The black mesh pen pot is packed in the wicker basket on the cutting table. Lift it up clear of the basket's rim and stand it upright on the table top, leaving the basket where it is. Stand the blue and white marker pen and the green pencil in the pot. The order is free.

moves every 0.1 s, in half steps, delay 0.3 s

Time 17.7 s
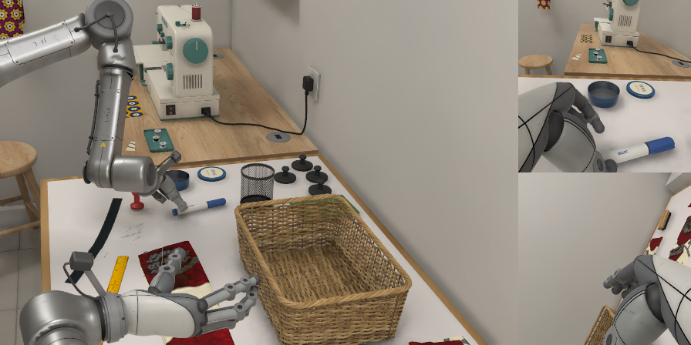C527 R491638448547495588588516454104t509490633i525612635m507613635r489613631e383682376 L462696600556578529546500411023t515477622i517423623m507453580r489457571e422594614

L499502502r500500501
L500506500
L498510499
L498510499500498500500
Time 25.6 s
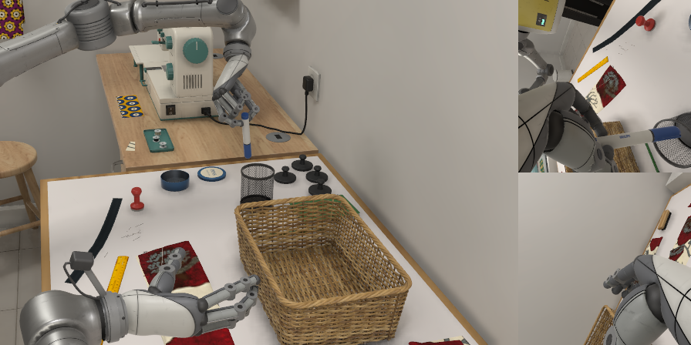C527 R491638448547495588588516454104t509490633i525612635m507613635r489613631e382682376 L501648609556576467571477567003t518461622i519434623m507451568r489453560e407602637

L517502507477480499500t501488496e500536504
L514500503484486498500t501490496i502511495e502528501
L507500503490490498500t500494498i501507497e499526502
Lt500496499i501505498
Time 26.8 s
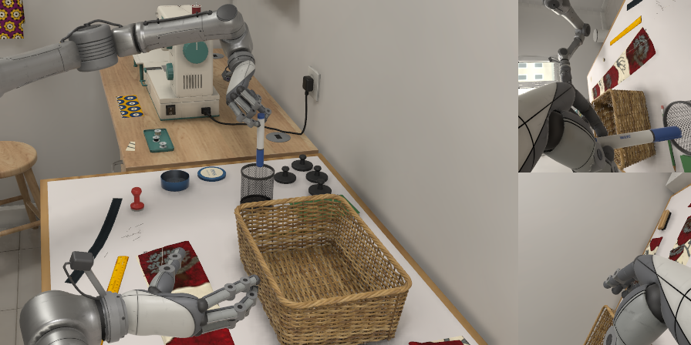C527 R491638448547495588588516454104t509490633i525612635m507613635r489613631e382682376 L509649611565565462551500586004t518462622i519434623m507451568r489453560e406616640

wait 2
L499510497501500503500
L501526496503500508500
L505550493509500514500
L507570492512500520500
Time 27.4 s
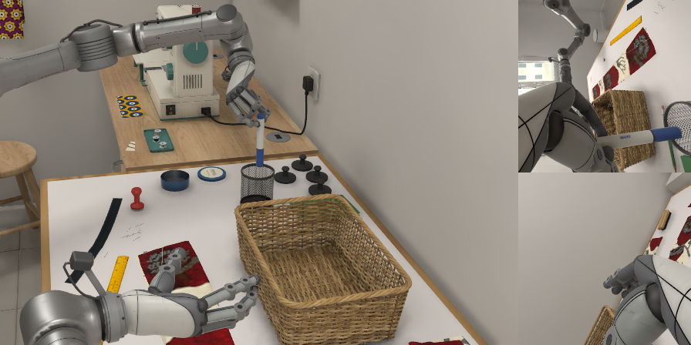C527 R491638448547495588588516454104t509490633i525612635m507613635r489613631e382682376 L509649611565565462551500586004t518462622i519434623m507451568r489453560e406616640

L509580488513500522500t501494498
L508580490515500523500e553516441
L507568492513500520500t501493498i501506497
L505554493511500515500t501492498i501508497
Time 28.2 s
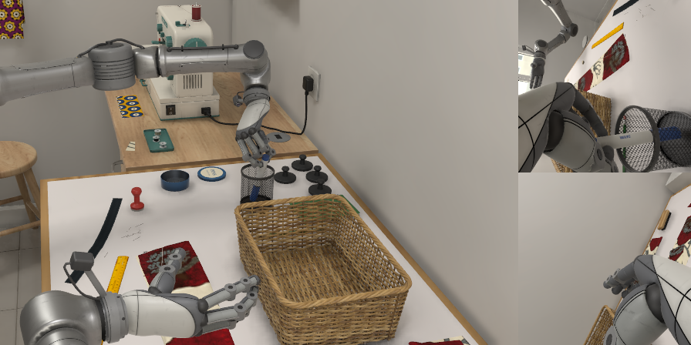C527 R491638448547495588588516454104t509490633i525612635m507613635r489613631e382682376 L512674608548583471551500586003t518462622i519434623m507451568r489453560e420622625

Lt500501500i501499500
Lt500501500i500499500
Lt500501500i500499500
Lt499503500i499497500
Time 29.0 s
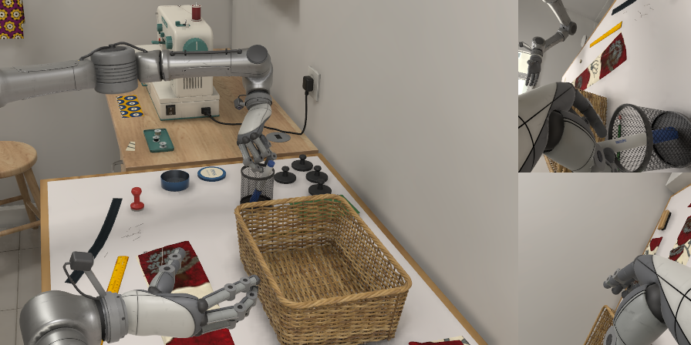C527 R491638448547495588588516454104t509490633i525612635m507613635r489613631e382682376 L512677608546585473550500586008t517465622i518431623m507451568r489453560e422623622

Lm500500506
Lt500501500m500501505r500500503
hold
hold
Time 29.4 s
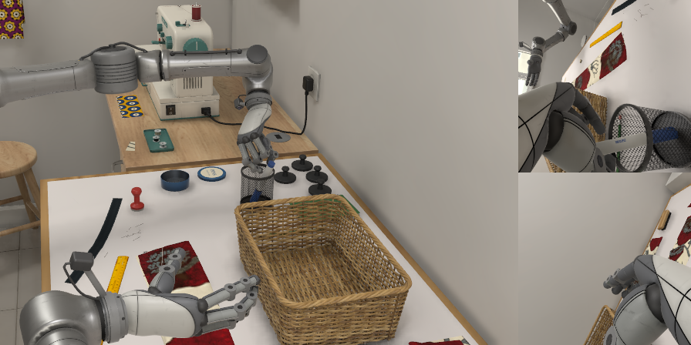C527 R491638448547495588588516454104t509490633i525612635m507613635r489613631e382682376 L512676608546585473550500586018t516473622i518426623m507452577r489457569e422623622

Rm500499500
Ri497500500m499484499r500491501
Ri494500500m498457486r499460495
Ri493500499m500442461r500435467
Ri495500499m501456450r500446446
Rm502481463r502475453
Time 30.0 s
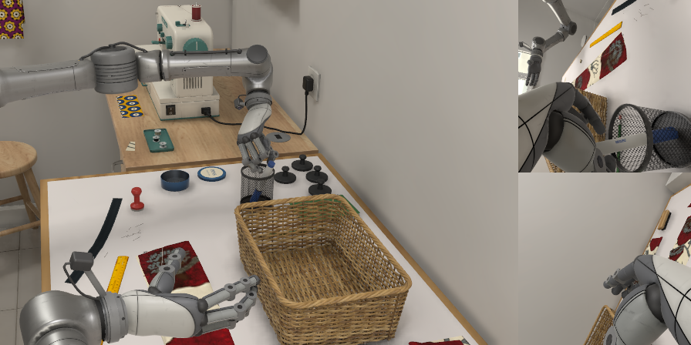C527 R491638448547495588588516454104t509490633i524612635m506608635r489611632e382682376 L512676608546585473550500586018t516473622i518426623m507453580r489457571e422623622

hold
Rm500499495r501499493
Rr500501495
Rm500500499r500501496
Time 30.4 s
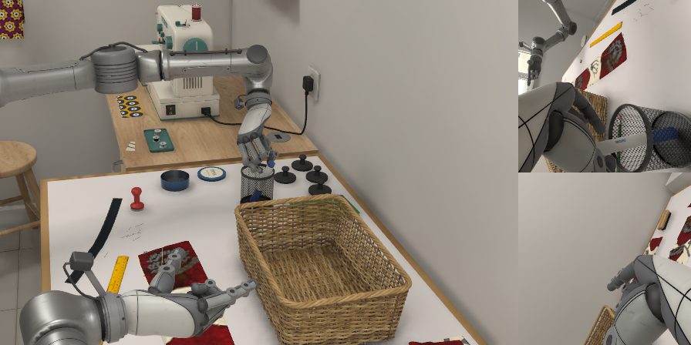C527 R491638448547495588588516454074t509490633i517612634m506548585r489543581e382682376 L512676608546585473550500586018t516473622i518426623m507453580r489457571e422623622

hold
hold
R502496512497502501500t500503501i499495502 L493490502t500501500i500499500
R508496524494504504500t501506501i499490502 L490480503t499505500i499495500
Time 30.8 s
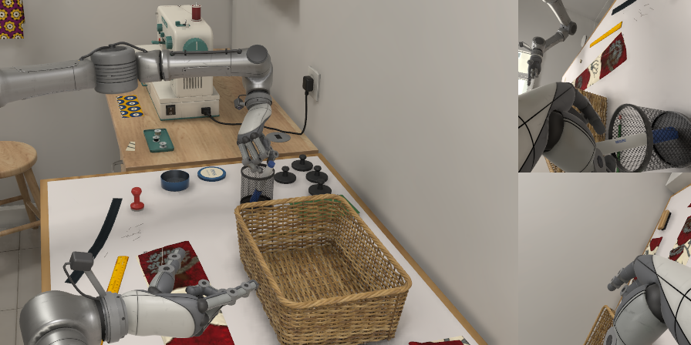C527 R491638448547495588588516454073t509490633i517612634m506547580r489543572e382682376 L512676608546585473550500586018t516473622i518426623m507453580r489457571e422623622

R517492545490508509500t502509501i500487501 L484462507t499506500i499494500
R526490566487512512500t501510500i500489500 L479446511i499495500
R537486586483518517500t501509500i500491498 L470436522499500497500e471466536
R543486599479522520500t502509498i500491494 L461436534498502495500
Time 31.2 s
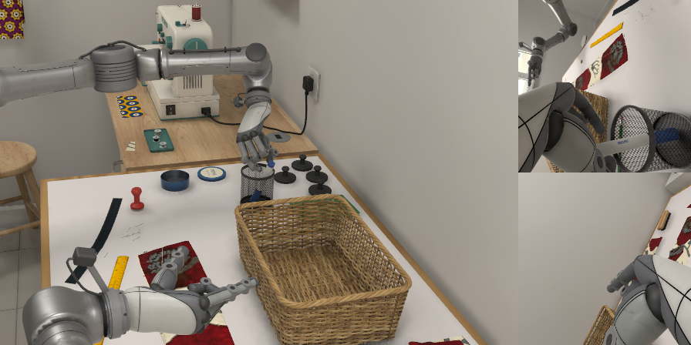C527 R492638450548497588587516453068t509493634i516607636m506547580r489543572e385683377 L512675609546585473550500586020t516475622i517424623m507453580r489457571e421622624

R547484604477524521500t502509495i500491492 L447444552497502492500
R546482606474524522500t502510492i500491490 L435454567493500491500
R547482609474522522500t503509490i501491494e670432614 L425466580492500488500e424494567
R547484611474522522500t502510493i501491497e656420622 L422470590490500487500e421496564
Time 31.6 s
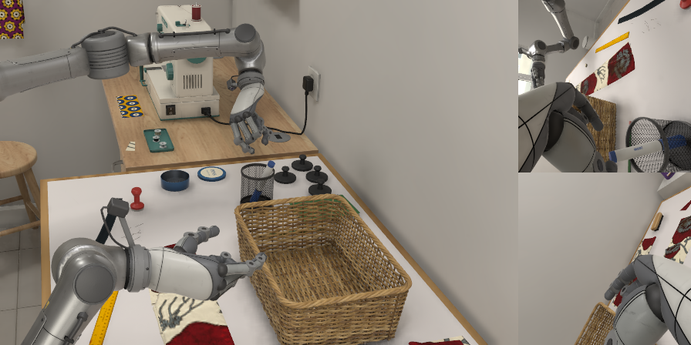C527 R500637465557512581579519442047t511506634i516591633m506547580r489543572e411680385 L507663613548584473550499586027t515479622i517419623m507453580r489457571e414616632

R542488611476522523500t502509496i501490499e636394614 L421474591491500486500e425498554
R535490608477520521500t501507499i500494500e613376605 L422476590491500486500e430502546
R521498605480518518500t501505500i501495500e590382604 L428474579490500487500e442502537
R504510605483516517500t501504500i501496500e570398607 L437478568491500490500e454502525
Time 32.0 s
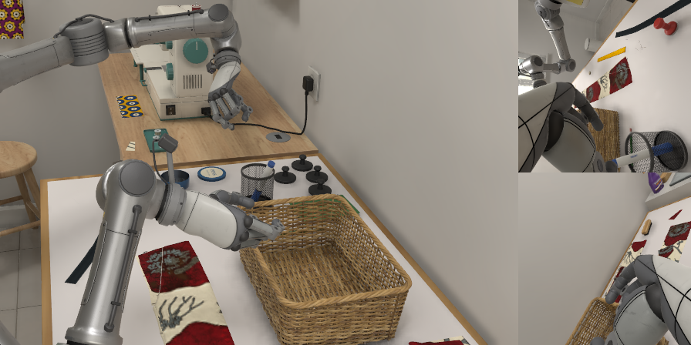C527 R511636487566533568566519427028t514519623i517579624m506547580r489543572e445667405 L493655627554578469550499586027t515479622i516419623m507453580r489457571e397614647

R485524604486514514500t501505500e552414609 L456484547494502493500
R474534604487510512500t501504500e541408604 L471490530498502495500
R466542603489508513500t500501500i500499500e531392602 L487494512
R463542599489508513500t500503499i500496498m500500499r500500499e521394611
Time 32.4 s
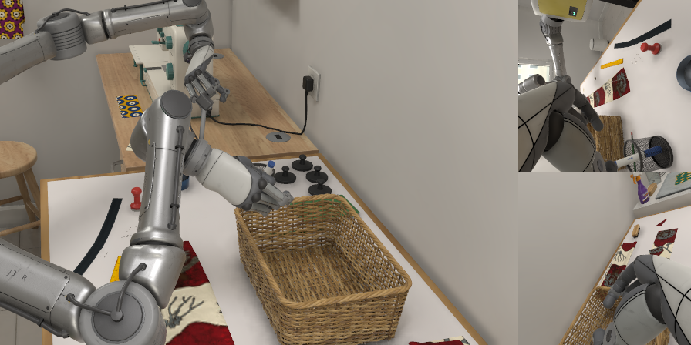C527 R516637508569550552552516416017t516526622i518571624m507547580r489543572e464643426 L479650644561571465550500587027t515479622i516419623m507453580r489457571e382613656

R459540598489510511500t500501500i500499500m500500501r500500499e509412624
R460542600489510511500t500503499i500497499m500500499e499438633
R460540600489508511500t500501501i499502501m500500501r500500501e490454636
R460544600489508513500e479462636
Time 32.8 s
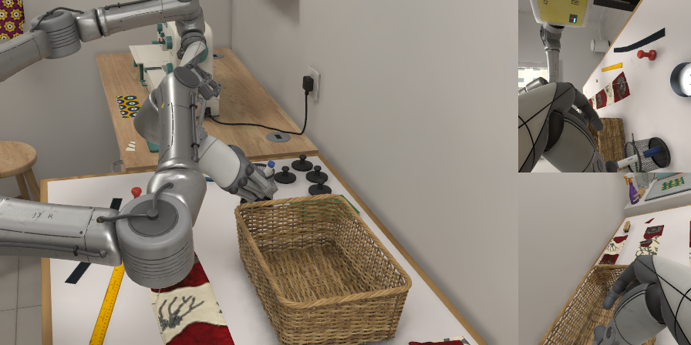C527 R511645529568560542545512411012t516530622i518569623m507547580r489543571e471623448 L476649649563569463550500586027t515479622i516419623m507453580r489457571e380613657

R460544600490508513500e467462638
R463542599491510512500e457470638
R468544593490508509500e448476632
R479552582490508509500e443488617
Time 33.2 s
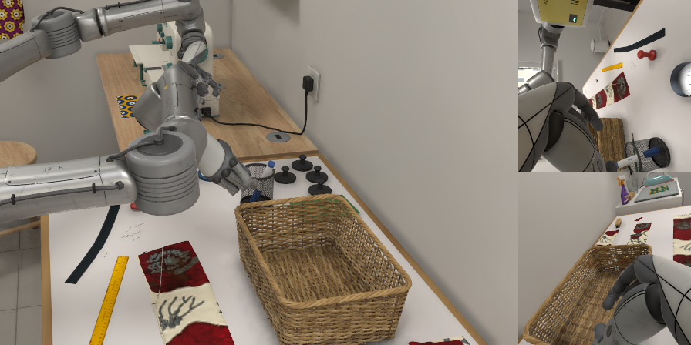C527 R503654550567567532537507407010t517532622i518569624m507547580r489543571e469612475 L476649648563569463550500586027t515479622i516419623m507453580r489457571e380613657

R497564563493506508500e448506600
R515576544495506507500e459536576
R533586526497504507500
R544592513498502506500
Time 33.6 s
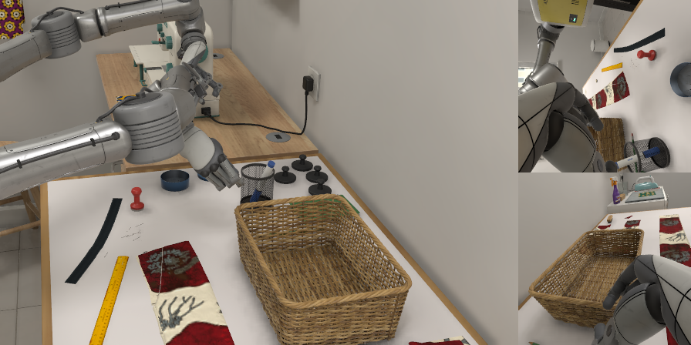C527 R497665569564574522530503405010t517532623i518570624m507547580r489543572e459606502 L476649649563569463550500586027t515479622i516419623m507453580r489457571e380613657

R550588505499500504500
R549580502499500502500
R543564500e480568522
R535552499e482562519
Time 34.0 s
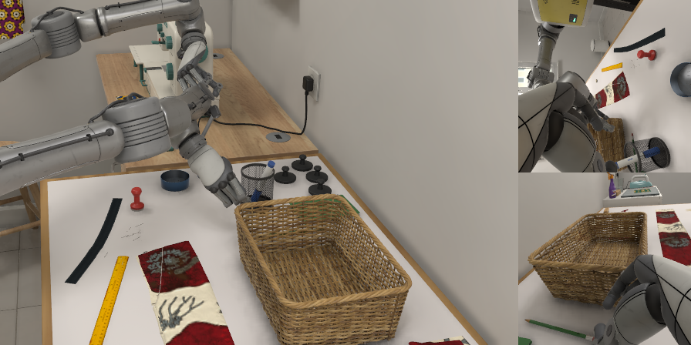C527 R502682576561577517526500403010t517532623i518570624m507547580r489543572e452616514 L476649648563569464550500586027t515479622i516419623m507453580r489457571e380613657

R526536495e487548512
R516522493e493538508
R507508494
R500504496500500500500 L497498497
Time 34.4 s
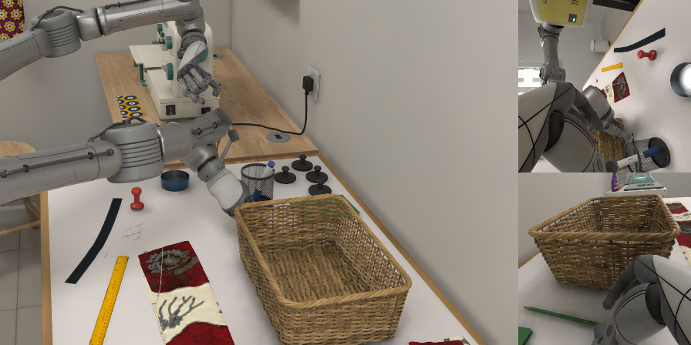C527 R512696578561578516525500403010t517532623i518570624m507547580r489543572e449628519 L476649649563569464550500586027t515479622i516419623m507453580r489457571e379612657

hold
hold
hold
hold
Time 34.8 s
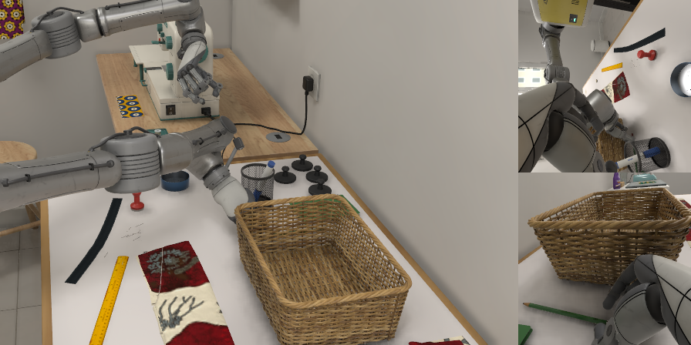C527 R514699577561578516526500403010t517532623i518570624m507547580r489543572e448632519 L476649648563569463551500586027t515479622i516419623m507453580r489457571e380613657

R498496493 L498498495
L498496493
R498496495
R497496497
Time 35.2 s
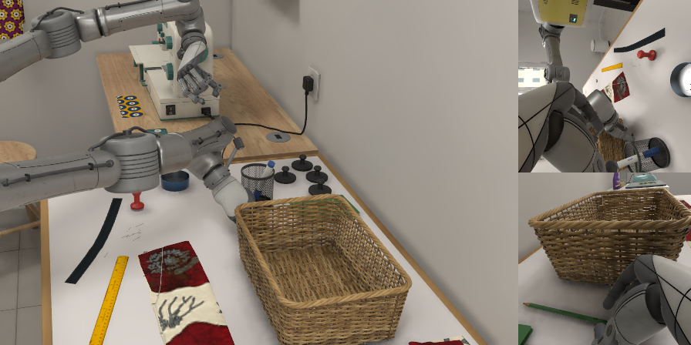C527 R514699578561578516526500403010t517532623i518570624m507547580r489543572e448632519 L476649648563569463550500586027t515479622i516419623m507453580r489457571e380613657

L499498497
hold
R500500496
R501502496
R504504495
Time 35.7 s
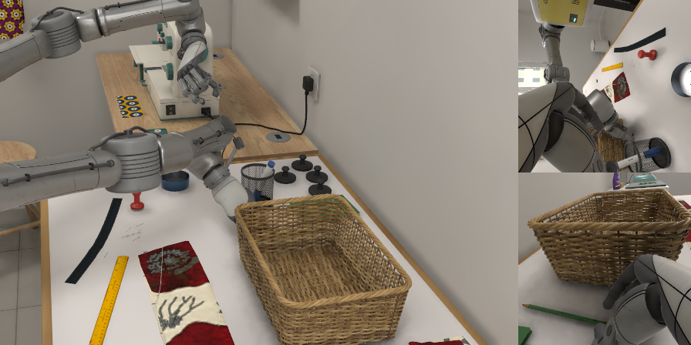C527 R514699577561578516526500403010t517532623i518570624m507547580r489543572e449632519 L476649648563569463550500586027t515479622i516419623m507453580r489457571e380613657

R504504495
R505506493
R504506495
R504506495
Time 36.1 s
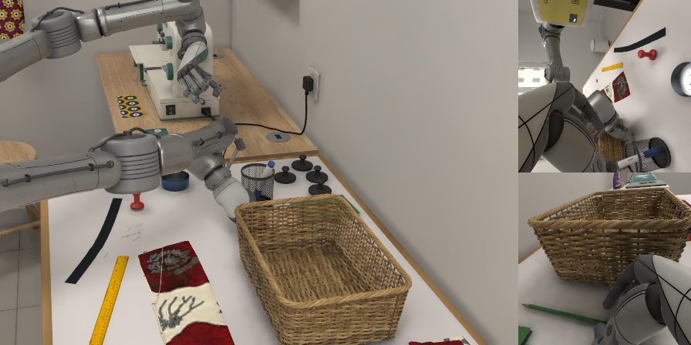C527 R515699577561578516526500403010t517532623i518570624m507547580r489543572e448632519 L476649648563569463550500586027t515479622i516419623m507453580r489457571e380613657

R501506496e491520505
R500508496
R498510495
R497508497
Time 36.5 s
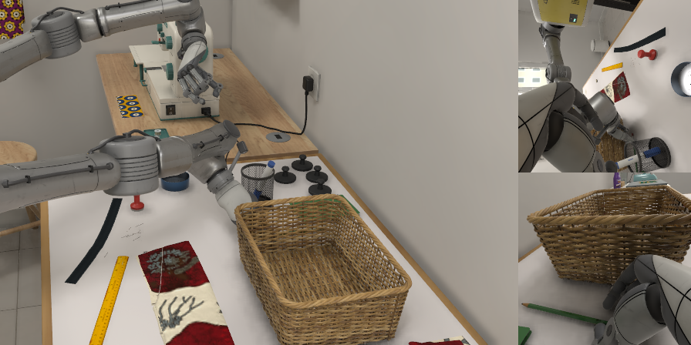C527 R516701577561578516526500403010t517532623i518570624m507547580r489543572e448634520 L476649648563569463550500586027t515479622i516419623m507453580r489457571e380613657

R497508497
R497508497
R497498497t500499500
hold
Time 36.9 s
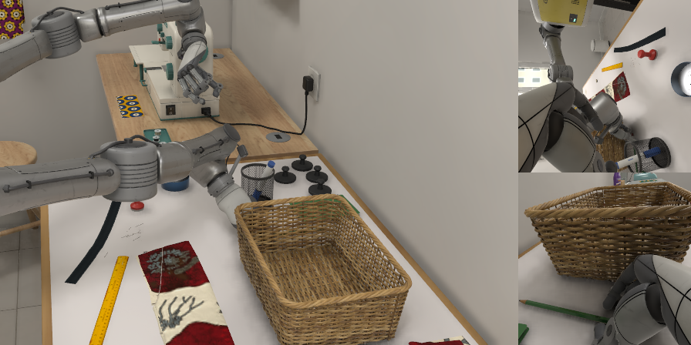C527 R516703577561578516526500403010t517532622i518570624m507547580r489543572e447636519 L476649648563569463550500586027t515479622i516419623m507453580r489457571e380613657

hold
hold
hold
hold
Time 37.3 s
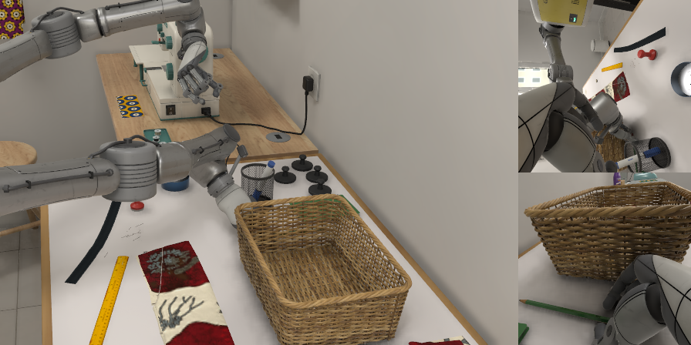C527 R516703577561578516526500403010t517532622i518570624m507547580r489543572e447636520 L476649648562569463551500586027t515479622i516419623m507453580r489457571e380613657

Rt500501500i500499500
Rt501504500i501495500
hold
Rt501505500i501495500
Rt501504500i500495500
Rt501504500i500495500
Rt500504500i500495500
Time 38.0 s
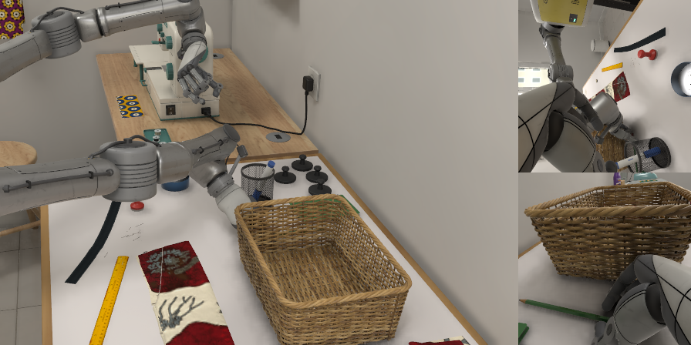C527 R516703577561578516526500403006t517535622i519566624m507547580r489543572e447636520 L476649648563569463550500586027t515479622i516419623m507453580r489457571e380613657

Rt501504500i501495500
Rt501504500i501495499
Rt501504500i501495499
Rt500502499i500497498r500500499
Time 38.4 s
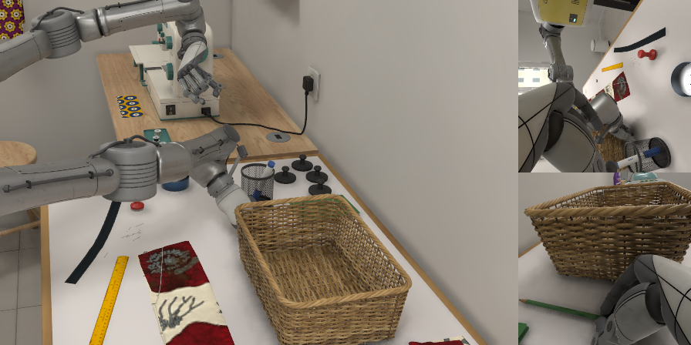C527 R516703577561578516526500403000t518540622i519561624m507547580r489543572e447636520 L476649648563569463550500586027t515479622i516419623m507453580r489457571e380613657

Rt501505498i501495497m500500497r500500497
Rt501509496i501492495
Rt501506497i501495497m500500496r500500497
Rt500505498i500496498m500500497r500500497
